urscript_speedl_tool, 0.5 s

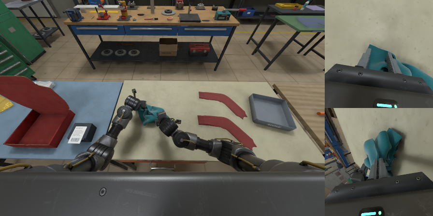R -18 650 375, -24 71 67, 24 71 -67, 3. L -166 690 518, 4 82 57, 100 0 -7, 44. Base. Head 0 55. Camera 1562, 0 82 57, 100 0 0

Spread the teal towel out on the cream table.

speedl(in_tool([0.000, 0.000, 0.000, 0.00, 0.00, 0.00]), a=5) # right
rq_move(254) # right
speedl(in_tool([-0.014, -0.003, 0.020, 0.00, 0.00, 0.00]), a=5) # left
rq_move(152) # left
set_base([0.000, 0.000, 0.000])
set_head([0.00, 0.00])
